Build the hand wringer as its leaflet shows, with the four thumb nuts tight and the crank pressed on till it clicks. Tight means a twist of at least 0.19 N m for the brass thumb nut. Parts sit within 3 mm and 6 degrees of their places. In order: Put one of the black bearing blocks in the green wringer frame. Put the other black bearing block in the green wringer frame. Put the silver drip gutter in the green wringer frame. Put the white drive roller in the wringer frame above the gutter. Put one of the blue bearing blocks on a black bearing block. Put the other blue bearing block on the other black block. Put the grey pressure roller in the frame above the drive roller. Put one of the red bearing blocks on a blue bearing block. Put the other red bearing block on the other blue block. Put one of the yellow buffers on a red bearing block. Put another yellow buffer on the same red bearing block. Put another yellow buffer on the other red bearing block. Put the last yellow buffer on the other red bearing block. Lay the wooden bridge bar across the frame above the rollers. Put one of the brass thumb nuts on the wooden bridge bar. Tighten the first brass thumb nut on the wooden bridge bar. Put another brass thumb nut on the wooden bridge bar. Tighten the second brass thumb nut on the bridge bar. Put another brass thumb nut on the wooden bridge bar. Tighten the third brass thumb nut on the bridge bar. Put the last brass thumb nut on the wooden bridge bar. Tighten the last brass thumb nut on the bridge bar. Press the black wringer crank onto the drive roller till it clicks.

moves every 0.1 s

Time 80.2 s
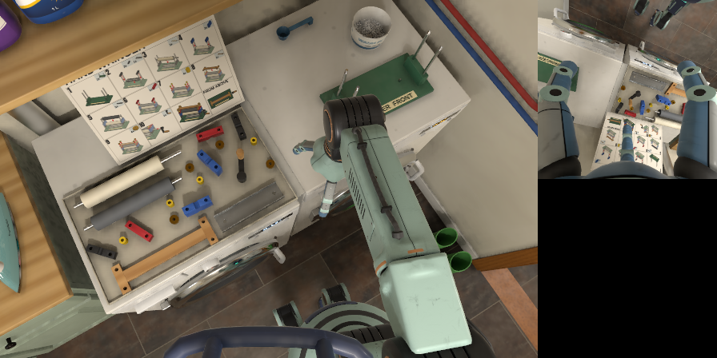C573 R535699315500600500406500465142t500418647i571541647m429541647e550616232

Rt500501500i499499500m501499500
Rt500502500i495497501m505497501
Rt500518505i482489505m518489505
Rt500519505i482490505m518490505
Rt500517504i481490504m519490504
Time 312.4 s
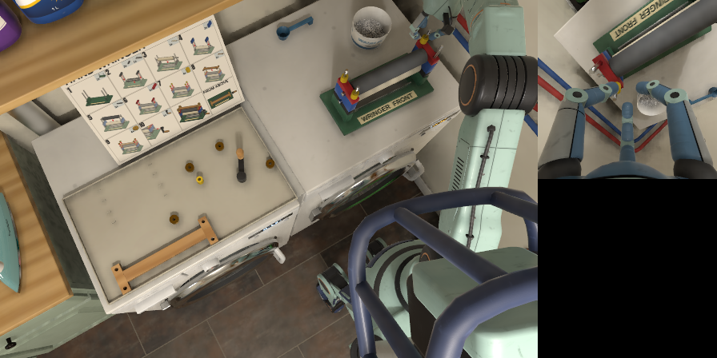C573 R607728423497600497416499554030t500477646i520511647m480512647e600652339

R457477475500501500500
R455482474
R454483473499501500500
R454485472499501500500
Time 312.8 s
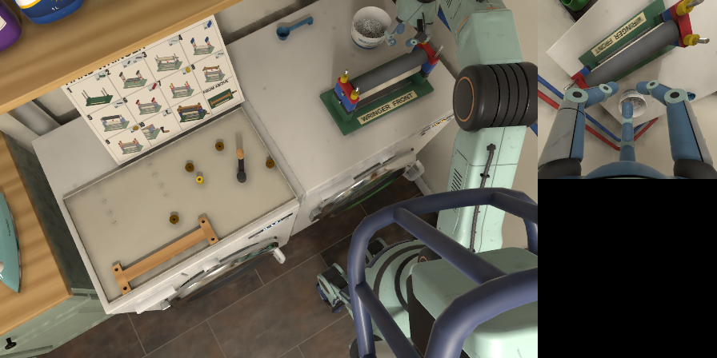C573 R585718410498600497417500555030t500477646i520511647m480512647e591640328

R453489472500501500500
R453496473500501500500
R454503473
R454510473499501500500
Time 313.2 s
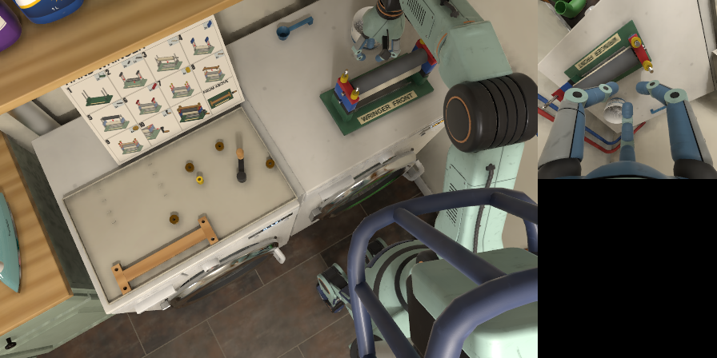C573 R565717398498600498417500556030t500477646i520511647m480512647e584633318

R454515473
R455517474500501501500
R455518474
R455518474500501500500
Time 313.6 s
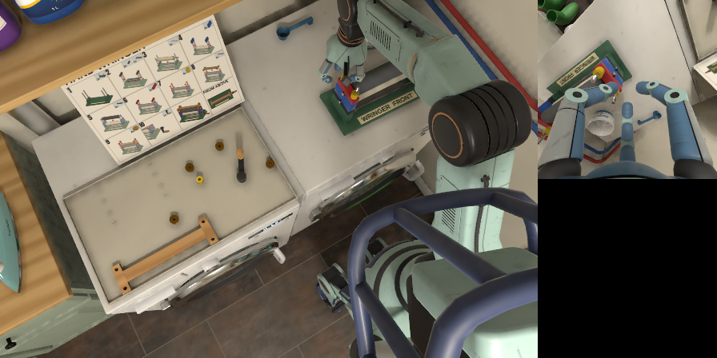C573 R545725387498600498418500558030t500477646i520511647m480512647e578631313

R455519474500502500500
R455518474
R456518474
R456518474500501500500
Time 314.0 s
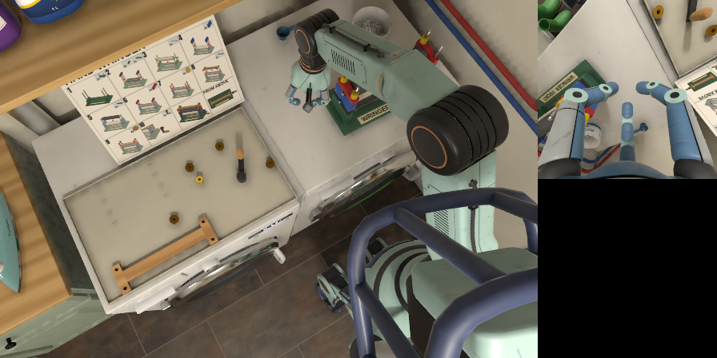C573 R528732377499600498419500559030t500477646i520511647m480512647e570632310

R455519474
R455518474
R455518474500501501500
R456518474
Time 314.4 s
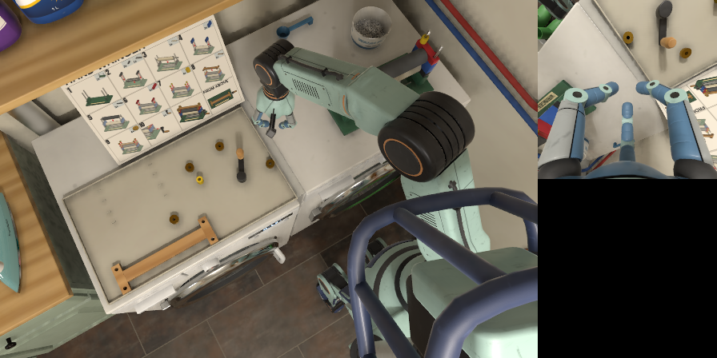C573 R506741364499600499420500560030t500477646i520511647m480512647e561636309

R456518474501501500500
R456518474
R455518473500501501500
R455518474500501501500
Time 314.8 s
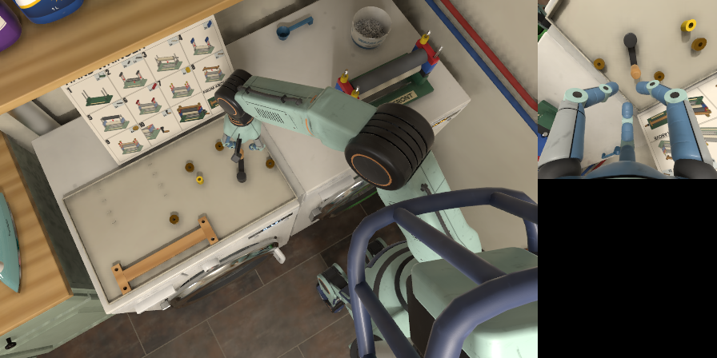C573 R486749352500600500421500562030t500477646i520511647m480512647e549642308

R455518474500501500500
R455519473500501500500
R455519474500501501500
R458518476500501501500
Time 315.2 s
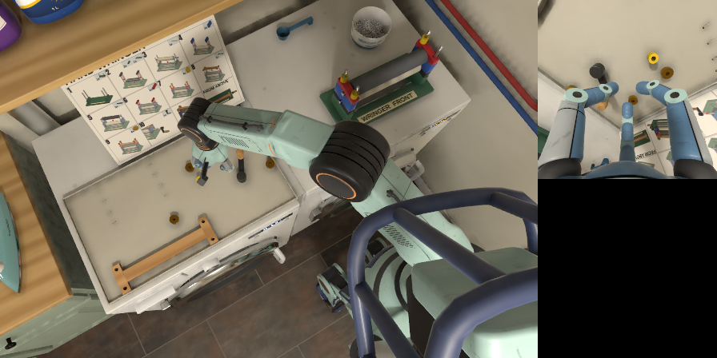C573 R467757341500600500422500563030t500477646i520511647m480512647e536652305

R463517478
R472516483
R482515490500501501500
R490512495
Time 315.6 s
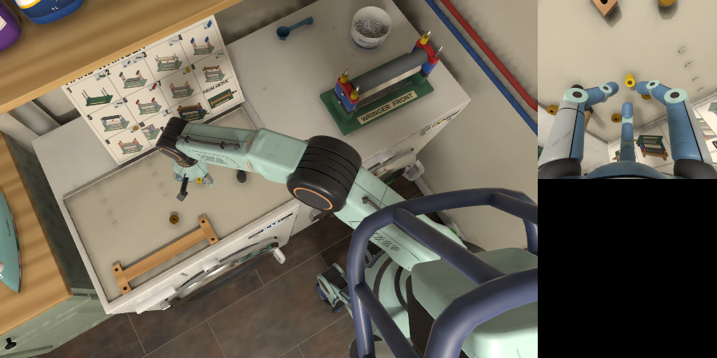C573 R456764334500600500423500564030t500477646i520511647m480512647e527661303

hold
R499501499
hold
R500500500
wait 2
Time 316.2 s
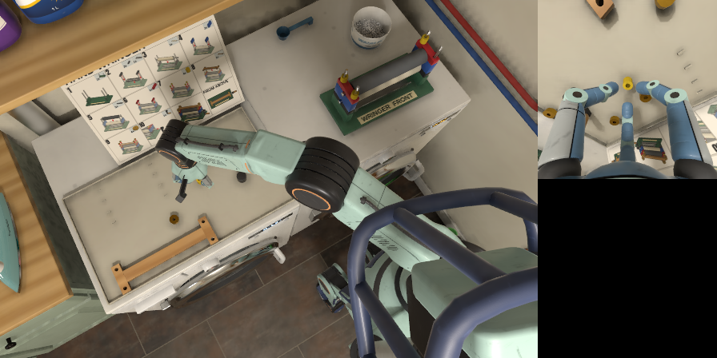C573 R455765334500600500423500564030t500477646i520511647m480512647e527662303

hold
R501509500
R501518501501499499500
R501521501
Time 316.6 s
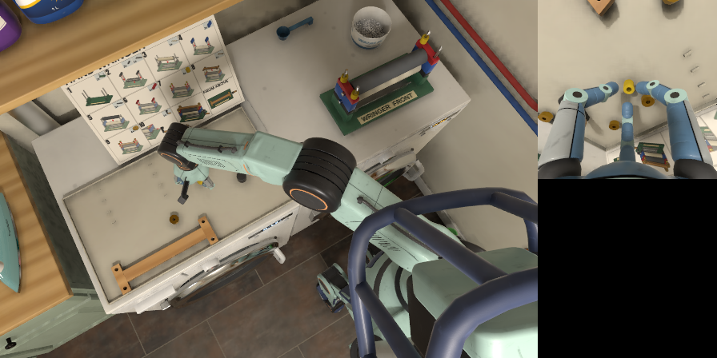C573 R456770334501600501422500563030t500477646i520511647m480512647e526664303

R500518500500500500500
R501514500
R501511501
hold
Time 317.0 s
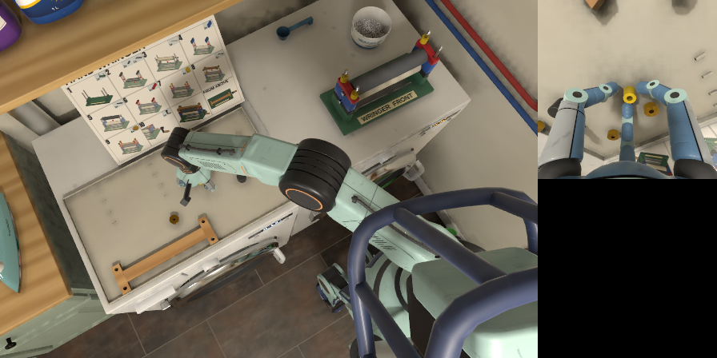C573 R456775334500600500423500563030t500477646i520511647m480512647e524667304

R500502500
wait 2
Rt500512500i490494500m510494500
hold
Rt500502499i497498499m502498499
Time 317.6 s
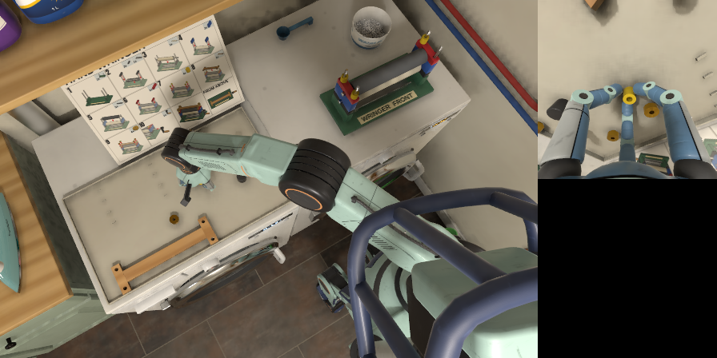C573 R456775334500600500423500563016t500486647i515508648m485508647e524667304

Rt500502498i493497496m506497496
Rt500506496i488494493m511494493
Rt500509495i486493492m514493492
Rt500508496m513493493
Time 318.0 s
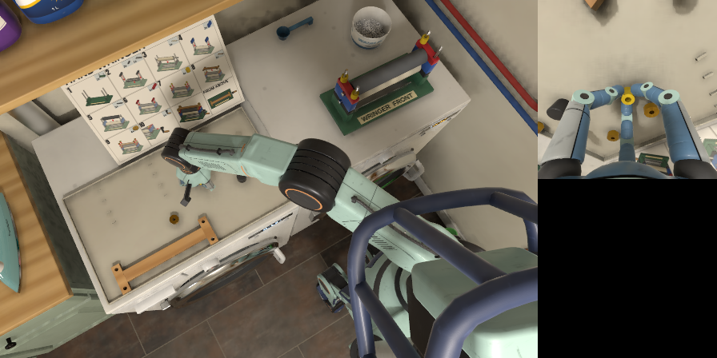C573 R456775334500600500423500563013t500486645i513506646m486507645e524667304

Rm512494494
R504493502
R510479505
R520469510
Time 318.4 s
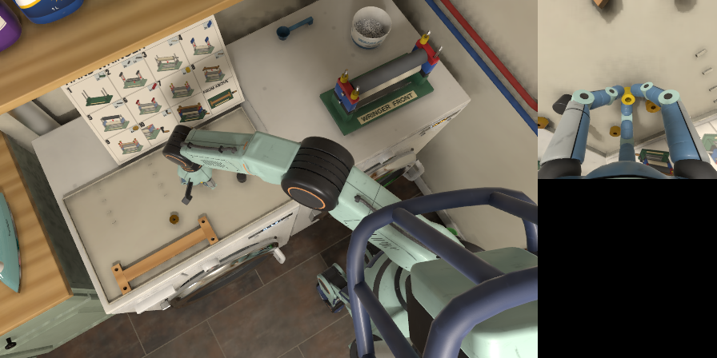C573 R457773335500600500422500563013t500487645i513506646m486507645e526664304

R532467515500501500500
R540469519
R542472521500501499500
R543472521500502499500
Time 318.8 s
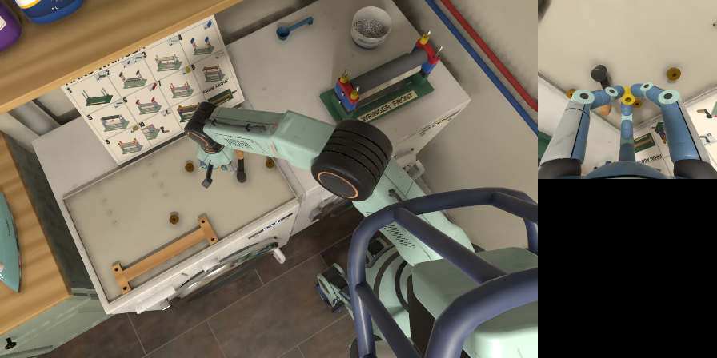C573 R474758343500600501423499564013t500487645i513506646m486507645e539650306

R543473521
R543472521
R542473521499501499500
R543473521
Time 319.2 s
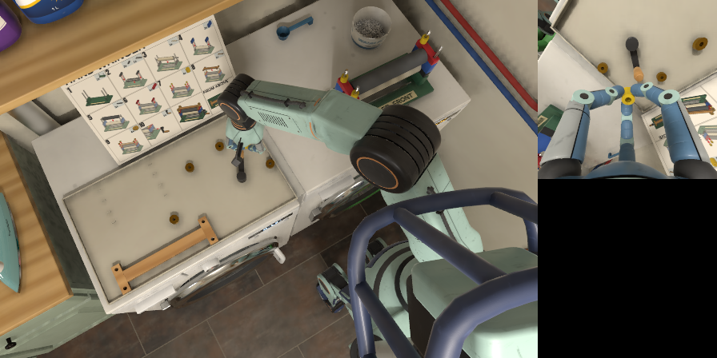C573 R490747351500600501424499565013t500487645i513506646m486507645e552639306

R542473521500501499500
R542473521500502499500
R543473521
R543473521500501499500
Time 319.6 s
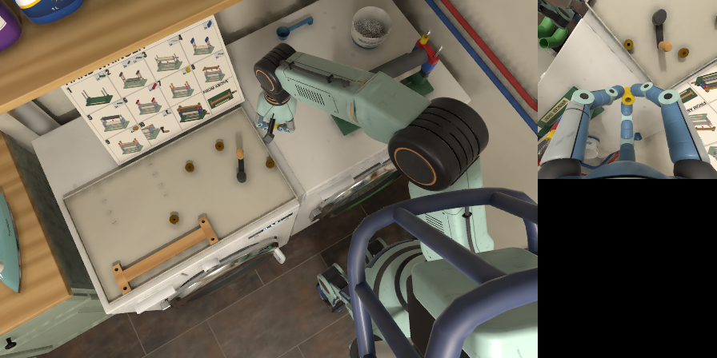C573 R509735360500600500426500567013t500487645i513506646m486507645e565632305

R542472521
R542473521500501500500
R543475521
R545479522500502499500
